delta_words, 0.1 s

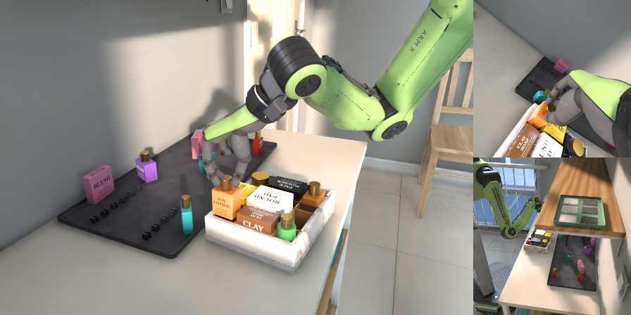R -20 280 532, -1 100 4, -91 -2 40, 14, tips 15 32 125, 24 62 125, 6 62 125, -10 44 56. Base. Camera 1189, -1 41 91, 100 1 0

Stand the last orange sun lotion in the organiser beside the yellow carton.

R right 1 down 1 away 1 tipaway 0 close 14t503511496i498491497m500497499r500500500
